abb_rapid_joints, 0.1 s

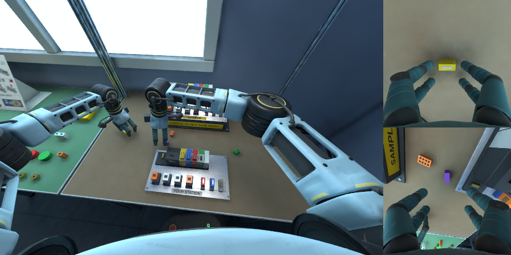R joints 83 0 -88 71 -92 80 61, 464 114 91, -3 19 -98, -99 -17 0, 68, tips 19 -42 131, 19 42 131, -19 42 131, -19 -42 131. L joints 80 45 -92 73 -94 79 80, 558 297 23, 0 0 -100, 61 79 0, 46, tips 19 31 131, 19 -31 131, -19 -31 131, -19 31 131. Torso joints 658. Base. Camera 130 -4 551, 62 -5 -78, -7 -100 0
T_ROB_R: MoveAbsJ [83.3,-0.2,-88.2,70.9,-91.9,79.8,60.9], vmax, fine, tool0;
T_ROB_R: g_MoveTo 68.0;
T_ROB_R: Set_thumb [18.7,-41.9,131.2];
T_ROB_R: Set_index [18.6,42.3,131.4];
T_ROB_R: Set_middle [-18.6,42.3,131.3];
T_ROB_R: Set_ring [-18.6,-42.2,131.2];
T_ROB_L: MoveAbsJ [79.8,45.4,-92.2,72.8,-94.1,78.7,80.1], vmax, fine, tool0;
T_ROB_L: g_MoveTo 46.2;
T_ROB_L: Set_thumb [18.8,31.3,130.7];
T_ROB_L: Set_index [18.6,-31.1,131.1];
T_ROB_L: Set_middle [-18.6,-31.2,131.0];
T_ROB_L: Set_ring [-18.6,31.0,130.8];
Set_torso [657.5];
Set_base [0.0,0.0,0.0];

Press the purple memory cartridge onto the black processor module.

T_ROB_R: MoveAbsJ [83.1,-0.3,-88.4,70.7,-91.9,79.7,60.2], vmax, fine, tool0;
T_ROB_R: g_MoveTo 45.6;
T_ROB_R: Set_thumb [18.7,-29.9,131.2];
T_ROB_R: Set_index [18.6,31.3,131.4];
T_ROB_R: Set_middle [-18.6,31.3,131.3];
T_ROB_R: Set_ring [-18.6,-30.2,131.2];
T_ROB_L: g_MoveTo 46.4;
T_ROB_L: Set_thumb [18.8,31.2,130.7];
T_ROB_L: Set_index [18.6,-31.7,130.5];
T_ROB_L: Set_middle [-18.6,-30.6,131.2];
T_ROB_L: Set_ring [-18.6,30.6,130.9];
Set_base [0.2,0.1,0.0];
